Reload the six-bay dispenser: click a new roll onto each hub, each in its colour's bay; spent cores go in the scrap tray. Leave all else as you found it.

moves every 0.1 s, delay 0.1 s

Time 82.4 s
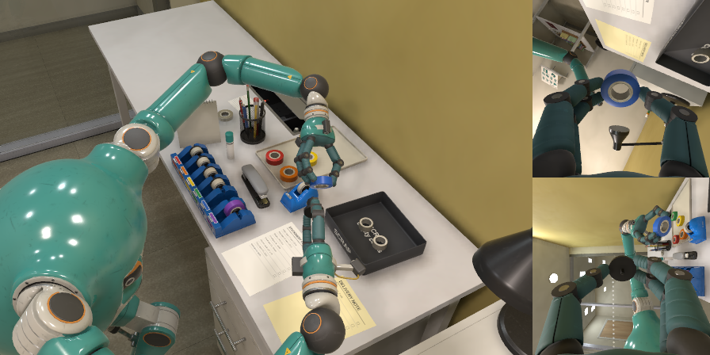C542 R522673416499489599498599511032t500476646i512524647m488524647e469716318 L532695462503546411588540524046t500532646i512468647m488469647e464674550

L487466459481508481500
L487464461481507480500
L487465463482506481500
L489471466485504484500
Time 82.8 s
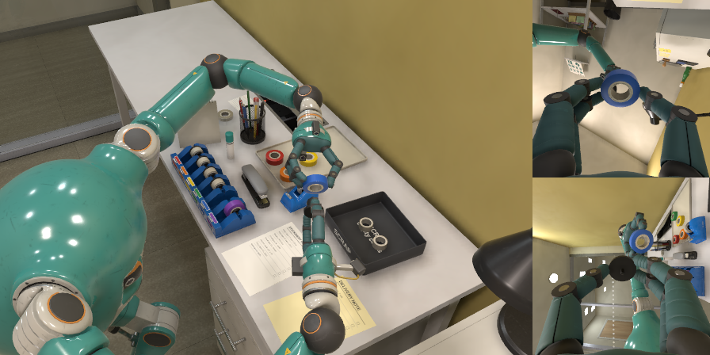C542 R522673416499489599498599511032t500476646i512524647m488524647e469716318 L526679444502519402598517505046t500532646i512468647m488469647e466675549

L492480470489502488500
L496490479494501494500
L499497488
L500500495
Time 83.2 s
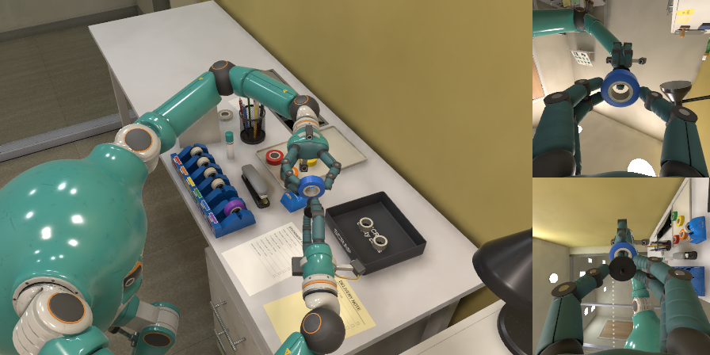C542 R522673415499489599498599511032t500476646i512524647m488524647e469716318 L523672433500506400600503500046t500532646i512468647m488469647e471679546

L500501499500500500500
hold
L500500500
hold
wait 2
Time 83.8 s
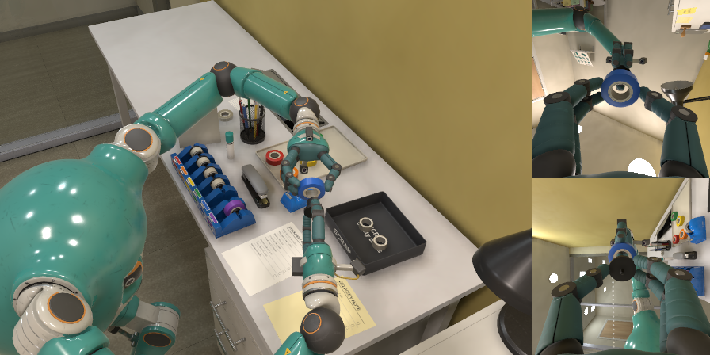C542 R522673415499489599498599511032t500476646i512524647m488524647e469716318 L523672432500506400600503500046t500532646i512468647m488469647e472679545

L500500496
L500501492500499500500
L500501488
L500501486500499499500
L500501487
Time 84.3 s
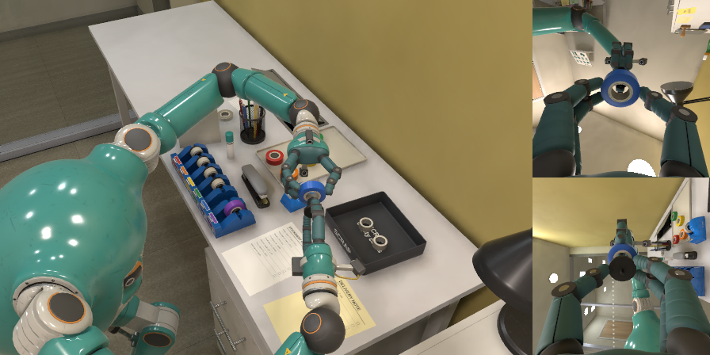C542 R522673416499489599498599511032t500476646i512524647m488524647e469716318 L523672429501506400600503501046t500532646i512468647m488469647e474679544

L501501489
L501501491
L501501494
hold
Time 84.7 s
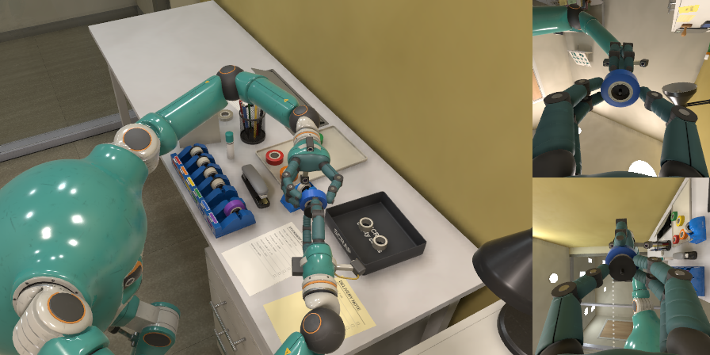C542 R522673415499489599498599511032t500476646i512524647m488524647e469716318 L523672423502506400600502502046t500532646i512468647m488469647e477680541

hold
hold
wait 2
Rt500504499i500497499m500496499 Lt500472490i500523493m500522493
Rt500501500i500499500m500499500 Lt500458479i500535487m500534487
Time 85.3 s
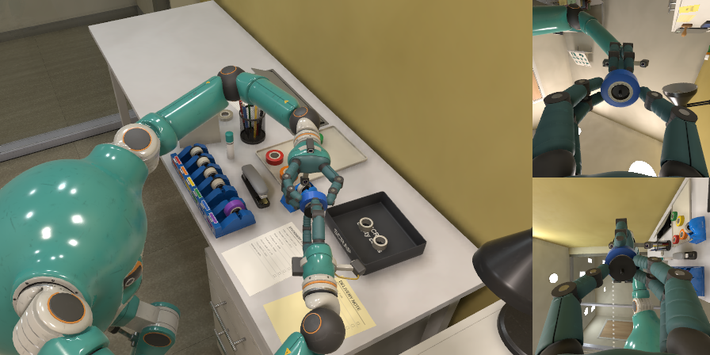C542 R522673415499489599498599511032t500476646i512524647m488524647e469716318 L523673423502506400600502502046t500532645i512468647m488469647e477680541

Rt500498500i500501500m500502500 Lt500453474i500539484m500538484
Rt500497500i500503500m500503500 Li500539484m500538484
Rt500496500i500504500m500504500 Li500540484m500539484
Rt500492500i500508500m500507500
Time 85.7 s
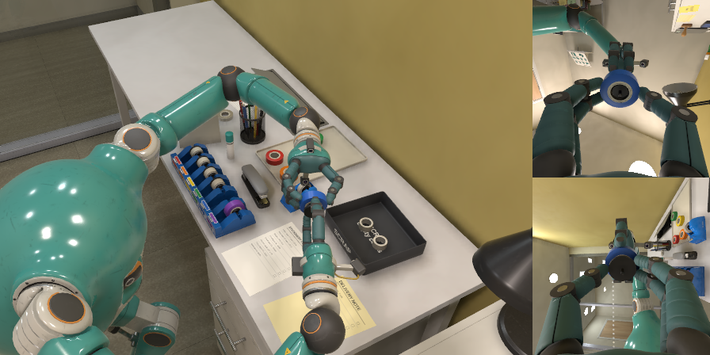C542 R522673415499489599498599511037t500473646i512526647m488527647e469716318 L523673423502506400600502502044t500530645i512468646m488469646e477680541

Rt500486500i500513500m500513500
hold
hold
hold
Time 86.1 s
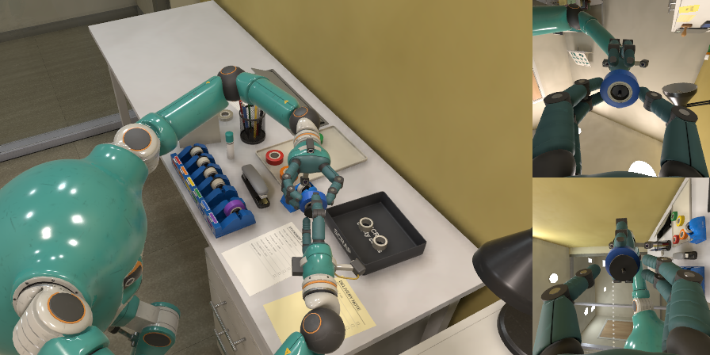C542 R522673416499489599498599511061t500460646i512538647m488538647e469716318 L523673423502506400600502502044t500530645i512468647m488469646e477680541

hold
hold
R500500498
R500501493
R500497490
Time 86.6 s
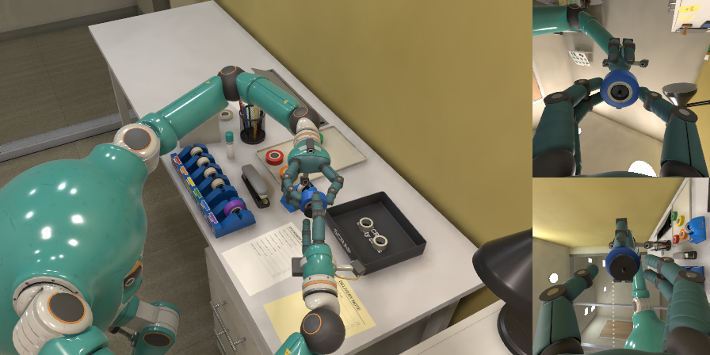C542 R522673415499489599498599511064t500459646i512540647m488540647e469716318 L523673423502506400600502502044t500530645i512468647m488469646e477680541

R500489489
R500482491
R500477496
R500480502
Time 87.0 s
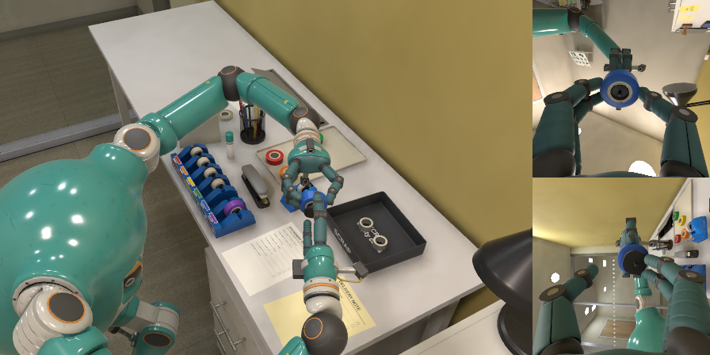C542 R522668411499489599498599511064t500459646i512540647m488540647e469713316 L523673423502506400600502502044t500530645i512468647m488469646e477680541

R500489508
R500496510
R500498510
R500499511
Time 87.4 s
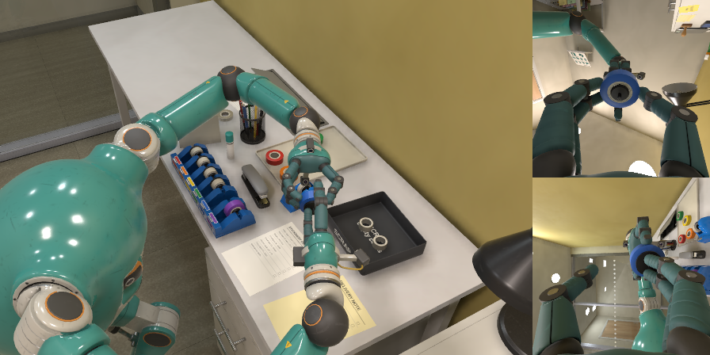C542 R523663413499489599498599511064t500459646i512540647m488540647e471710318 L523672423502506400600502502044t500530645i512468646m488469646e477680541

R499499513
R499499513
R498499513i500501500
R498499512
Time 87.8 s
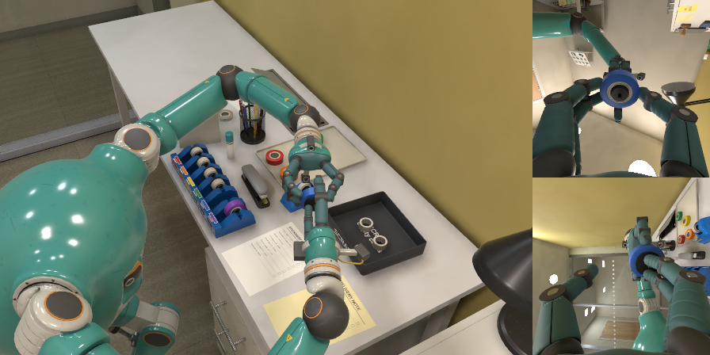C542 R523663416499490600498600510064t500459646i512539646m488539646e472709319 L524672425502506400600502502044t500530644i512468646m488469646e476680542

hold
Ri500502501
R498499509m500501502
hold
R498499510i500502502
R498499511m500502503
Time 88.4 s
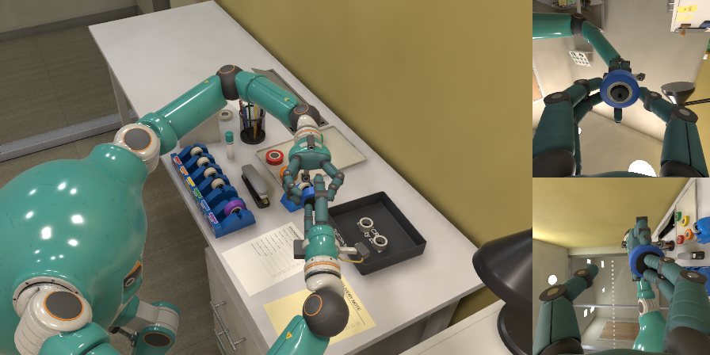C542 R523663416500491600498600509064t500459646i512540646m488540646e473708319 L524672425502506400600502502044t500530644i512468646m488469646e476680542

R498499512
R498499513
Ri500502501
hold
hold
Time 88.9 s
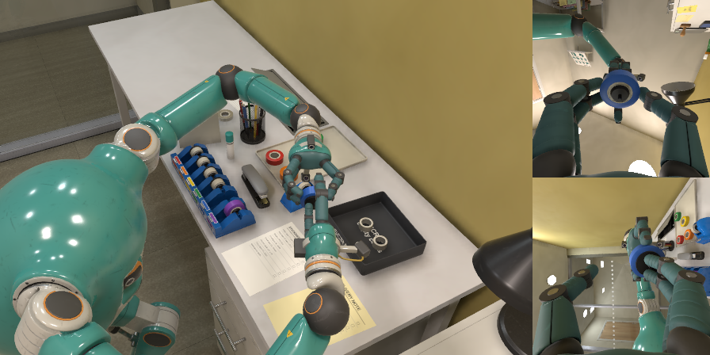C542 R523663417499492600498600508064t500459646i512540647m488540646e473707319 L524672426502506400600502502044t500530644i512468646m488469646e476680542

R497500507
R497501501
R498506494
R499512490
R500520495i500499499
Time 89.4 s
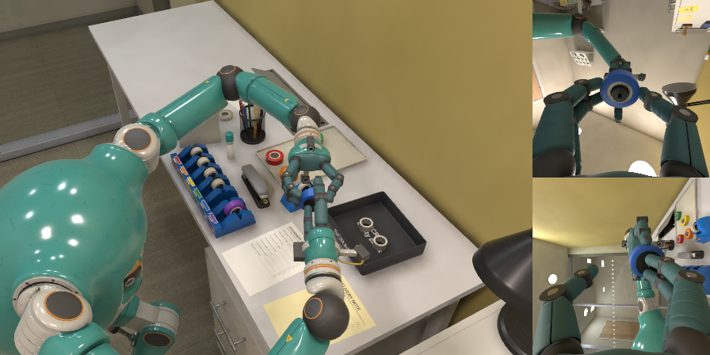C542 R522664415499491600498600509065t500459646i512541648m488539647e472709318 L523673424501506400600502501044t500530644i512469646m488470646e477680541

R499524502t500502499i500497499m500498499
R499519510t500505499m500496498
R500510515t500502500i500498500m500499499
R500503514t500506500i500495500m500496499
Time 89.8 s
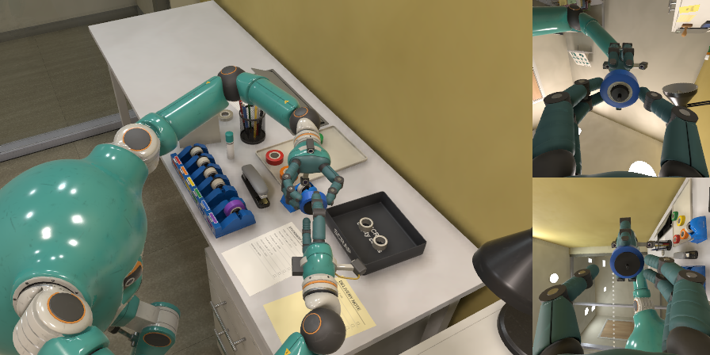C542 R522672415499489599498599511062t500460645i512539647m488539647e470715318 L523673423502506400600502502044t500530644i512468646m488469646e477680541

R500500510t500504500i500496500m500496500
R500500505t500512500i500489500m500488500
R500500503t500512500i500488500m500488500
Rt500499500i500488500m500488500
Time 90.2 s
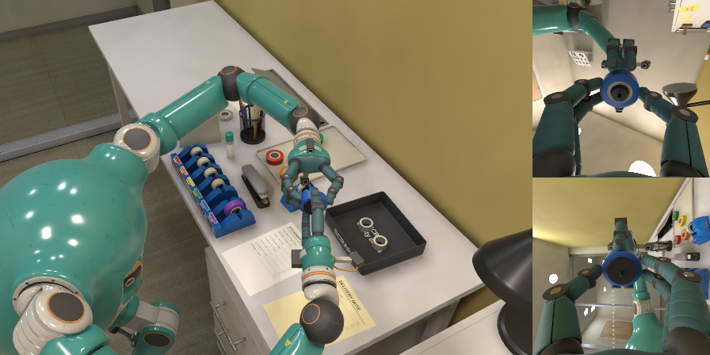C542 R522673420499488599498599512051t500466645i512534647m488534647e471716320 L523673423502506400600502502044t500530644i512468646m488469646e477680541

Rt500505499i500497499m500496499
Rt500515496i500492497m500491497
Rt500525493i500488496m500487496
Rt500525492i500485496m500484495
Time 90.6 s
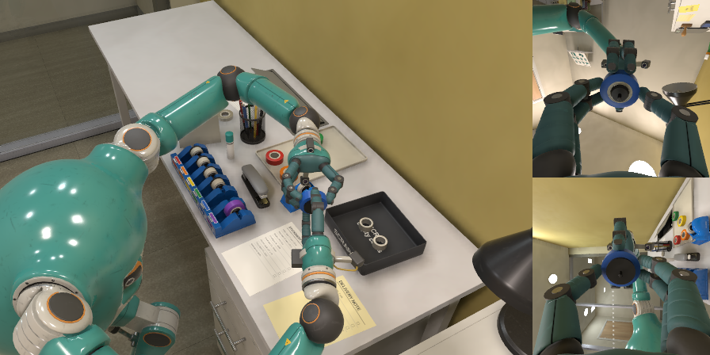C542 R522673420499489599498599511047t500466646i512531647m488531647e471716321 L523672423502506400600502502044t500530644i512468646m488469646e477680541

Ri500483496m500482496
hold
Rm500482495
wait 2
Lt500475491i500521494m500521494
Lt500500501i500501500m500501500
Lt500501500i500499500m500499500
Lt500502500i500498500m500498500
Lt500503499i500497500m500497500
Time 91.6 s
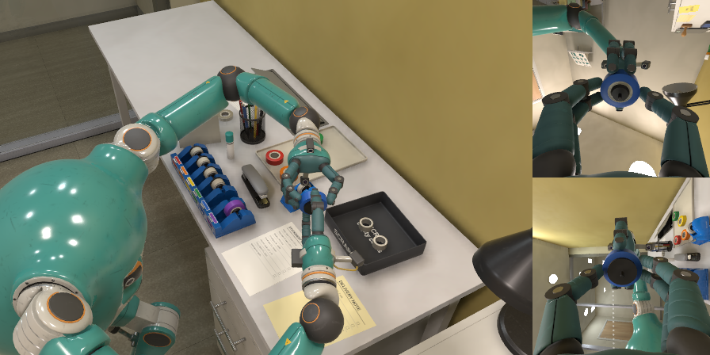C542 R522673420499489599498599511046t500469645i512531647m488531647e471716321 L523673423502506400600502502049t500533645i512466647m488467647e477680541

Lt500507500i500493500m500492500
Lt500511501i500489500m500490500
Lt500508501i500492500m500492500
Li500496500
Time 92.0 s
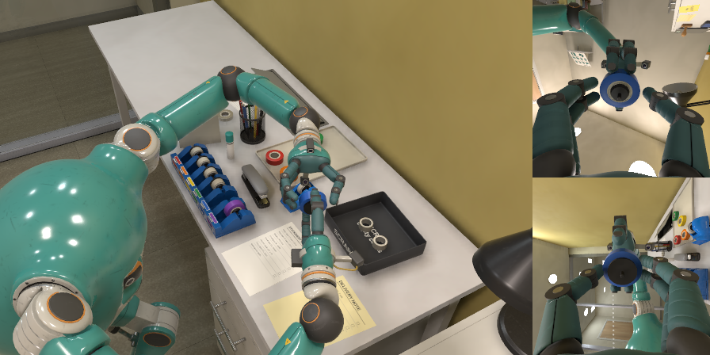C542 R522673420499489599498599511046t500469645i512532647m488532647e471716321 L523672423502506400600502502065t500541645i512458647m488460647e477680541

hold
R500499500499500500500 L499500500502500501500i500501500
R500499500496500500500 L499499500504500501500
R500498500491500500500 L500498499509500500500
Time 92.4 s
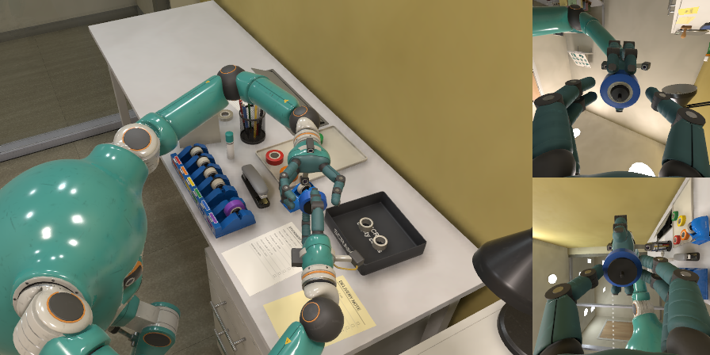C542 R522673420499490599498599510046t500469645i512532647m488532647e471715320 L523672423502508400600503502069t500543645i512457647m488457647e477679541

R500497500485500500500 L500498499515501500500
R499496500479500500500 L499497498520501500500
R499495500476500499500 L499496498524501501500
R500495500477501499500 L500496498527501501500
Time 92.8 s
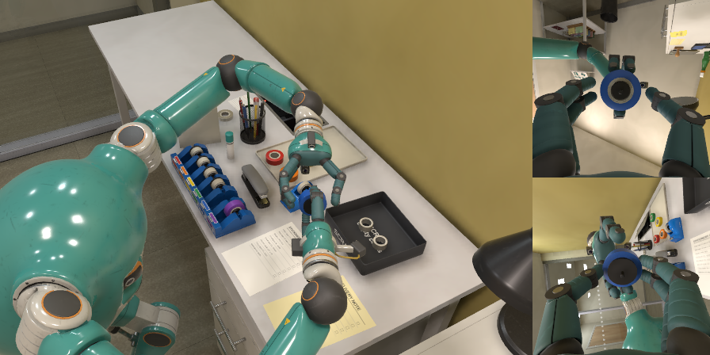C542 R522672420499515599498599485046t500469645i512532647m488532647e473702318 L523672422500532405600502501069t500543645i512457647m488457647e478670538

R501497500481501500500 L500496498529500500500e509463471
R500498500488500500500 L500496497529500500500e509462466
R500499500494500500500 L499496496529501501500
L499498495528501501500
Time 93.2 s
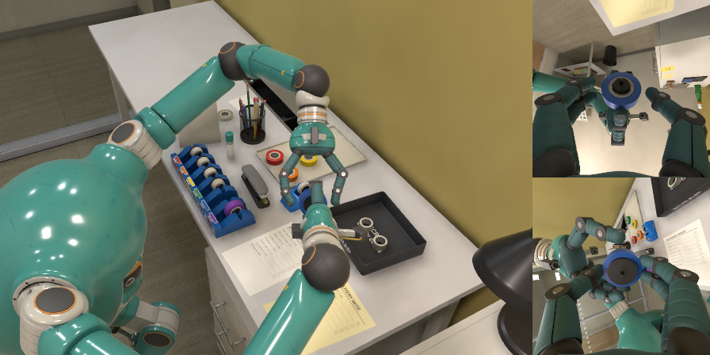C542 R522672420500538592499592462046t500469645i512532647m488532647e476687320 L523671422499568427600502501069t500543645i512457647m488457647e481655526

L499498495526501500500
L499498497522501500500t500496500i500503500m500503500
L499499498515500500500t500485498i500511499m500511499
L500500499508500500500t500494500i500504500m500504500
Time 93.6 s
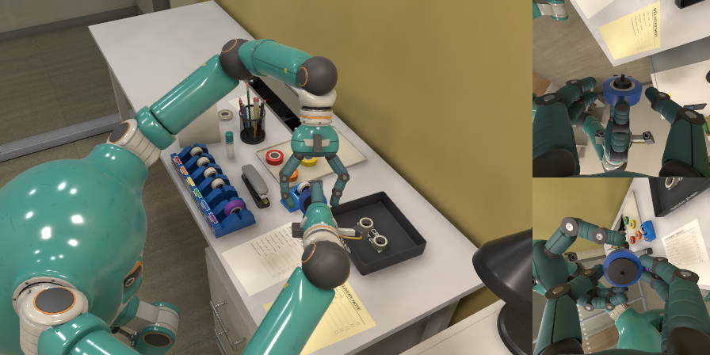C542 R522672420500539592499592461046t500469645i512532647m488532647e476686320 L523671421498590456600502501066t500542645i512458647m488458647e485644509

Lt500502500i500501500m500501500
Lt500506501i500497501
Li500498500m500498500
hold
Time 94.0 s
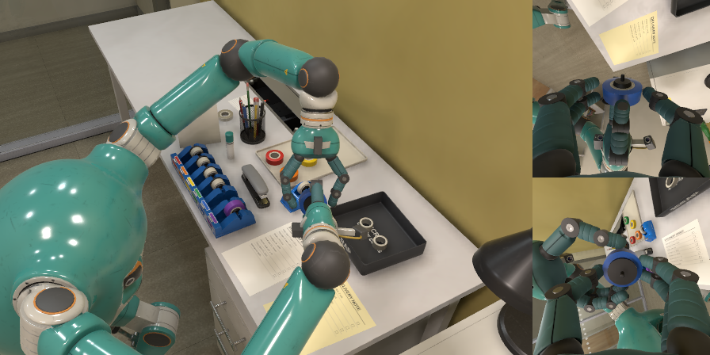C542 R522672420500539592499592461046t500469645i512532647m488532647e476686320 L523671421499592460600502501062t500541646i512461647m488461646e485642505

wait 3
L501501500501499501500t500491500i500508500m500508500
L501501500502498501500t500495500i500505500m500505500
L501501500t500495500i500505500m500505500
Lt500495500i500505500m500505500
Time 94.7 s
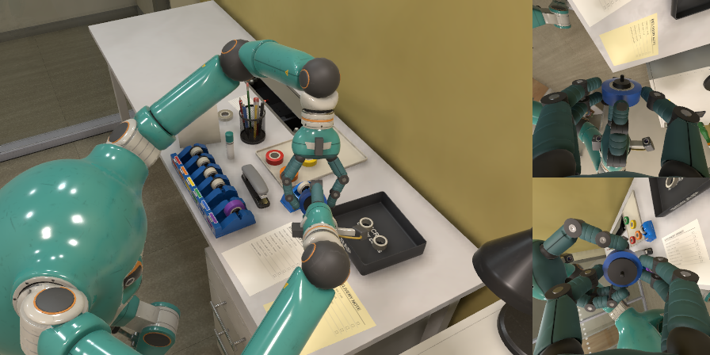C542 R522672420500539592499592461046t500469645i512532647m488532647e476686320 L523671421498592461600503503053t500536646i512466647m488466646e485642504

Lm500505500
Lt500499500i500501500m500501500
Lt500494498i500504499m500503499
Lt500489497i500508498m500507498
Lt500486496i500511498m500510498
hold
Lt500486497i500512498m500510498
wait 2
B499500504
B495501516
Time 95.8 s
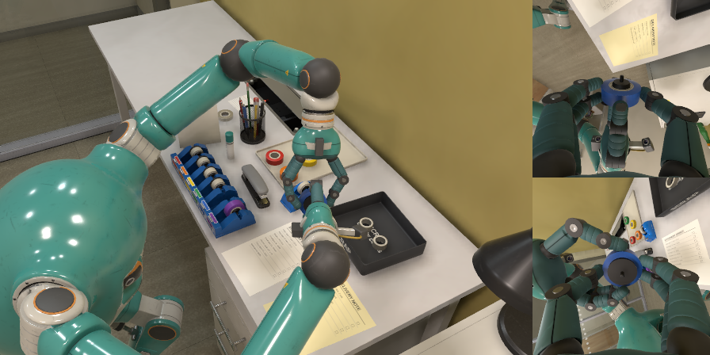C542 R522672420500539592499592461046t500469645i512532647m488532647e476686320 L523671421498592461600503503048t500533645i512467646m488468646e486642504

B490502532
B485503547
B482503558
B479503566
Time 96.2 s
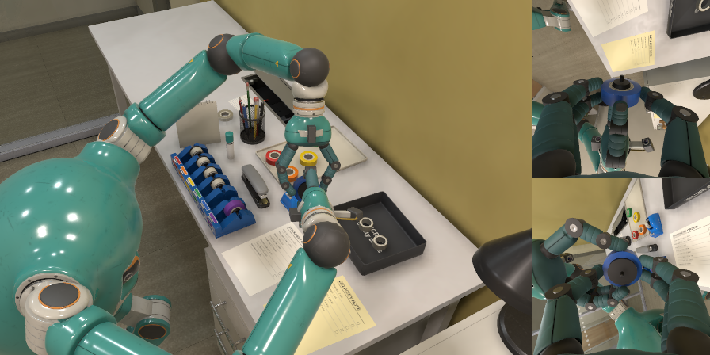C542 R519672433492539592502592461046t500469645i512532647m488532647e481686329 L519671434502592461599503512048t500533645i512467646m488468646e475642513

B479503567
B480503563
B483502556
B486502545
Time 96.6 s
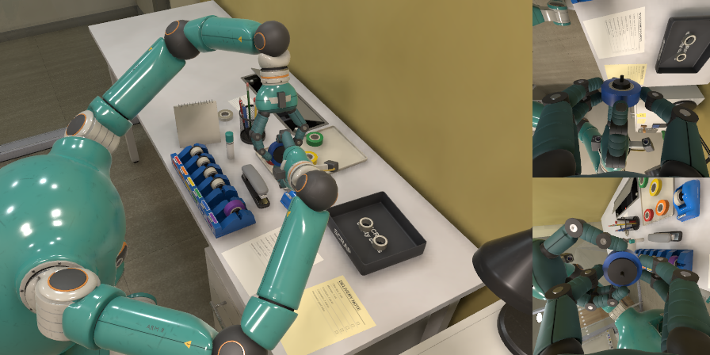C542 R506672461474539588510592462046t500469645i512532647m488532647e490686352 L506671462509592462595503531048t500533645i512467646m488468646e447642531

B491501530
B496501513
hold
hold
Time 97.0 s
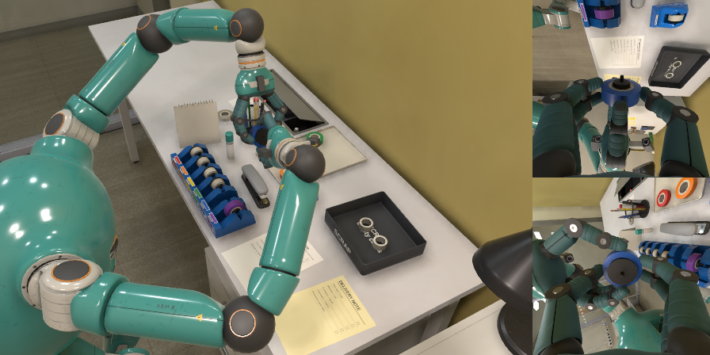C542 R497672473465539585514592463046t500469645i512532647m488532647e493686363 L498671474513592463591503540048t500533645i512467646m488468646e432642537

hold
hold
Rt500519495i500486497m500485497
Rt500507499i500495499m500494499
Rt500499500i500501500m500501500
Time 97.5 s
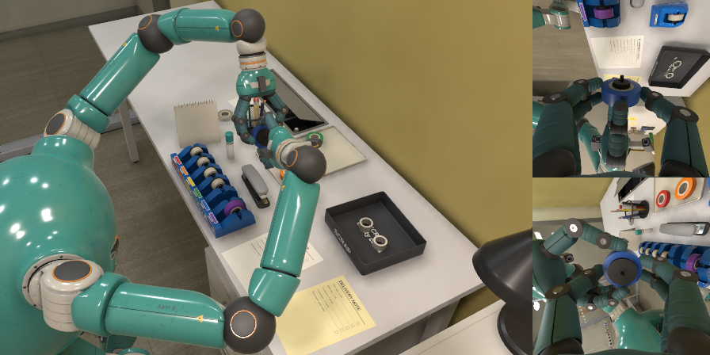C542 R498672473466539585514592463046t500469645i512532647m488532647e493686363 L498671474513592464592503540048t500533645i512467646m488468646e433642537

Rt500498500i500502500m500502500
Rt500497500i500503500m500503500
Rt500497500i500504500m500504500
Rt500495500i500505500m500505500
Ri500503500m500503500
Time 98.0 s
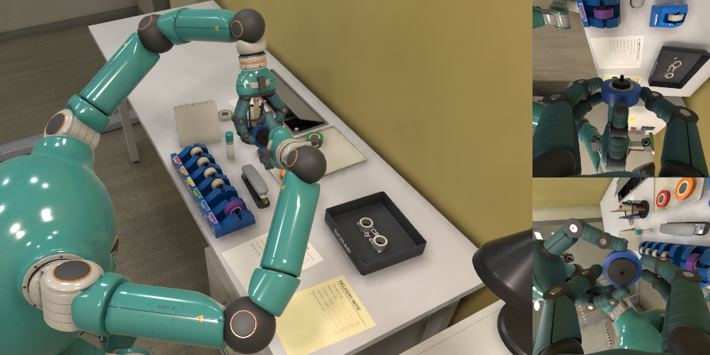C542 R498672473466539585514592463054t500464645i512536647m488536647e493686363 L498671474513592464592503540048t500533645i512467646m488468646e433642537

hold
hold
hold
R502498496 L499501502
R504496490t500503500i500497500m500497500 L498503505500501500500e500505505
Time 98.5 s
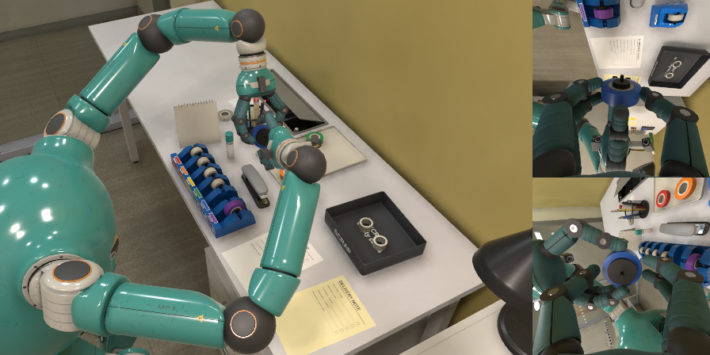C542 R498672473465539585514592463060t500461645i512538647m488538647e493686363 L498671474513592464592503540048t500533645i512467646m488469646e433642537

R508493481t500505500i500495500m500495500 L495508507502508497500e498508509
R511491475499499501500t500505500m500495500 L492513508505516493500
R509492478i500498500m500498500 L490517507508525490500
R505495486t500510498i500493499m500492499 L489520505511533488500
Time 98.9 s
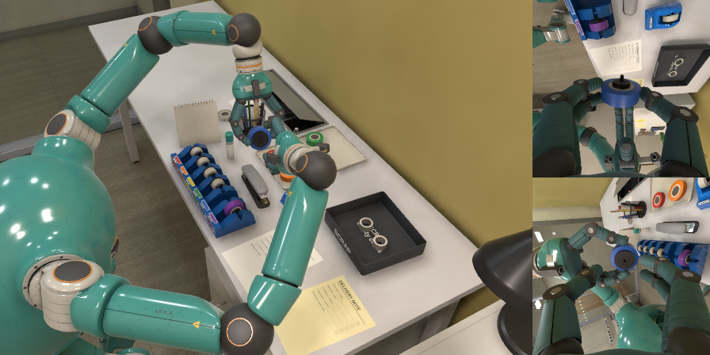C542 R502668464465540585513592463051t500465645i512534647m488534647e492685359 L496675477514593466597495524048t500533645i512467646m488469646e431644540

R503499494t500504499i500497499m500497499 L489523504512538487500
R501500498500499500500t500499500i500499500m500499500 L489523504512539487500
R500500500m500502500 L489522504512539489500
Ri500502501 L489521504513539490500e498506506
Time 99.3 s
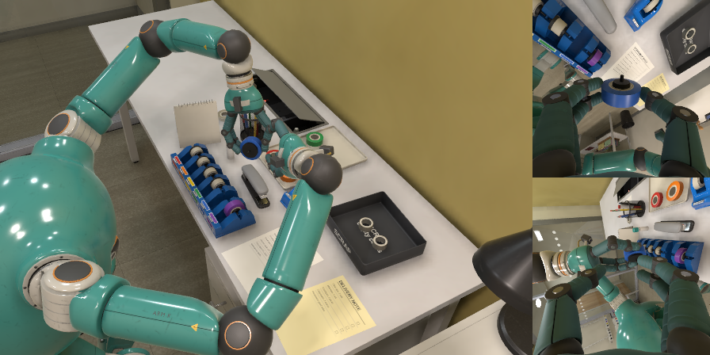C542 R503668461464540584514592463044t500469645i512531646m488530646e491685358 L491685479515596475591477466048t500533645i512467646m488469646e431649545

L489521504513539491500e498506506
L489521504513539491500e499507506
L489520504513539493500e499506505
L488520504513540494500
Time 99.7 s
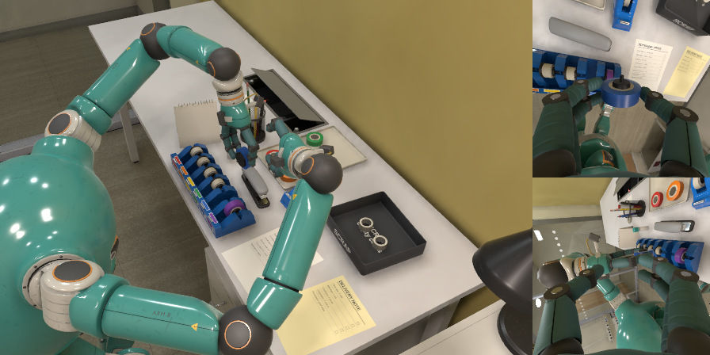C542 R503668462464540584514592463048t500467645i512532647m488531646e491685358 L486695481516598485552479417048t500533645i512467646m488469646e430652547

L488520504513540495500
L489520504513539496500
L489519504514540497500
L489519504514540498500e500503502
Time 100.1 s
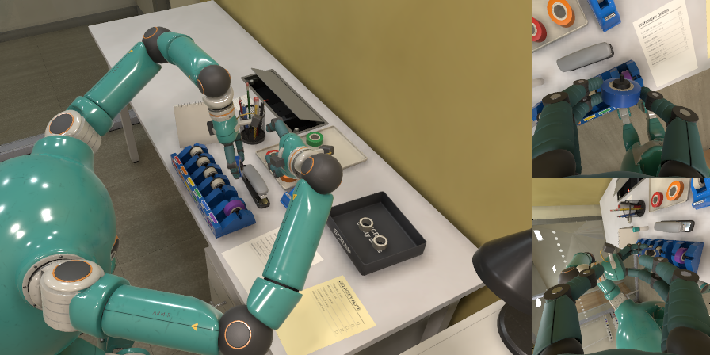C542 R503668462464540584514592463048t500467645i512532647m488531646e491685358 L481704483517598495494496400048t500533645i512467646m488469646e431656549

L488519504514540499500
L488518504514539500500
L489518504514539501500
L490519504513537502500
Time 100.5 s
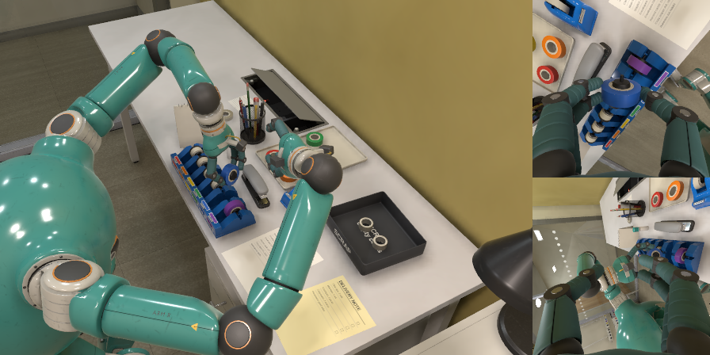C542 R503668462464540584514592463048t500467645i512532647m488531646e491685358 L476712485519598506438517423048t500533645i512467646m488469646e431658550

L491521503510529502500
L494523502507520502500e503507501
L497520501504510501500e502504501
L499514500501503500500
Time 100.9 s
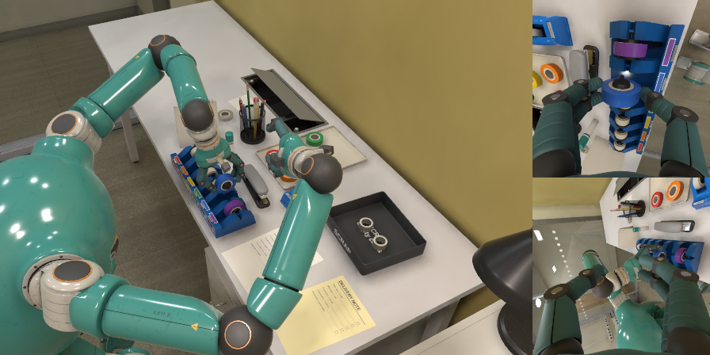C542 R503668462464540584514592463048t500467645i512532647m488532646e491685358 L473721487520597512414523455048t500533645i512467646m488469646e433662550

hold
L500502500
hold
hold
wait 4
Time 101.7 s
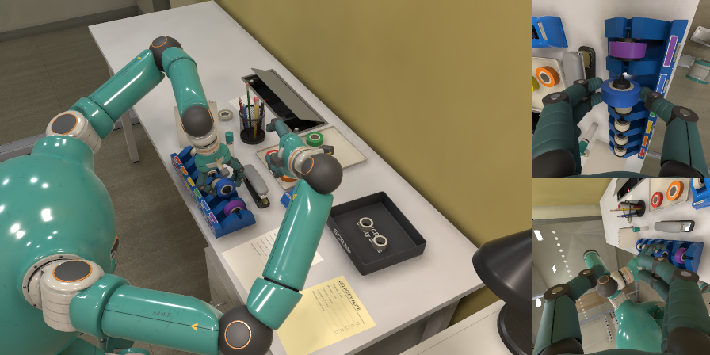C542 R503668462464540584514592463048t500467645i512532647m488532646e491685358 L473724487520597512413523456048t500533645i512467646m488469646e433663550

hold
hold
R500500499
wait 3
L500504500500499500500
L500507500499498500500
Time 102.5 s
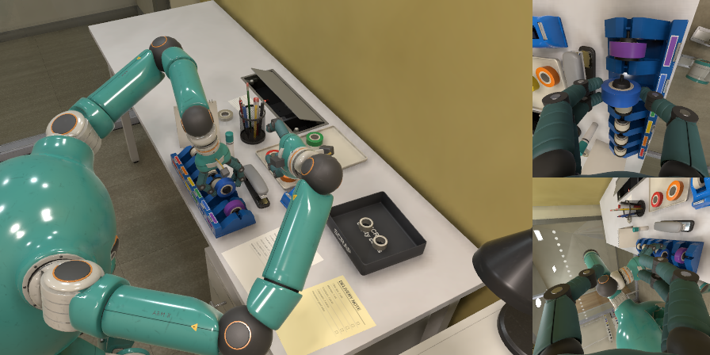C542 R503668461464540584514592463048t500467645i512532647m488532646e491685357 L473724487520597512413523456048t500533645i512467646m488469646e433663550

L500510500499498499500
L500511500
L500513500499499500500
L500513500
